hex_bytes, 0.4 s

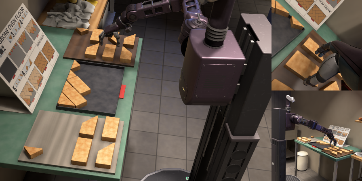R -43 998 1490, 0 100 0, -99 0 11, 67, tips 13 -1 105, 20 79 105, 6 79 105, -8 34 56, -18 32 50. Base. Camera 1876, 5 65 76, 100 -8 0

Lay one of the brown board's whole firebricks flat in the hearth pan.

8008029B07FE81F7FF2B2800800800800800800800800800800800800800800800800800800
